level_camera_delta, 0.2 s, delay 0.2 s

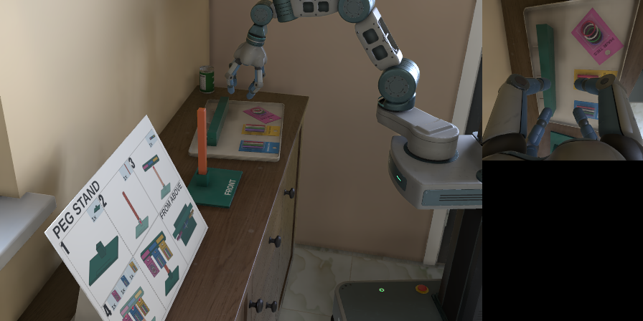R 16 781 1889, -23 97 1, 60 15 -78, 66, tips 0 -42 157, 42 0 157, 0 43 158, -43 0 157. Base. Camera 931, 1 49 87, 100 -2 0

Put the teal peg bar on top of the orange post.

R508501568498501474501t500500500i500500500m500500500r500500501 B500500500
